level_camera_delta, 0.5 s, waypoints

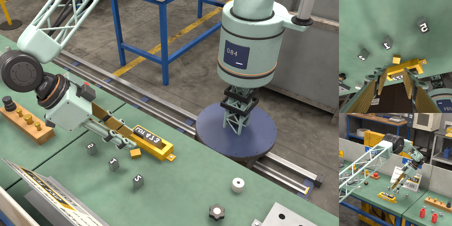R -146 647 622, 59 80 14, -24 0 97, 44. Camera 735, -2 67 75, 100 3 0

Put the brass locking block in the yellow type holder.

R501548499501498501500
